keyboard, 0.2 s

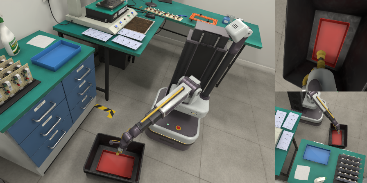R 6 1229 523, -33 91 -25, -28 16 95, 40. Camera 1453, 9 71 70, 99 -13 0

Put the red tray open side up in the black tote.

> r32 k4 j5
